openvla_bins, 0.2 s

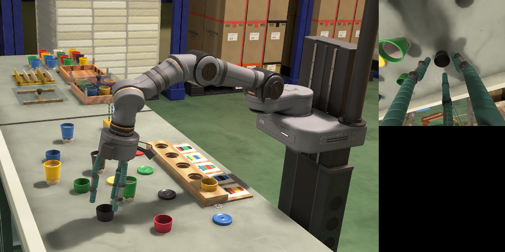R -223 200 1318, -23 93 30, 65 37 -66, 63. Base. Camera 706, 6 -94 -34

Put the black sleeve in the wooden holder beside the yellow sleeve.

127 131 128 128 128 128 125 128 128 128
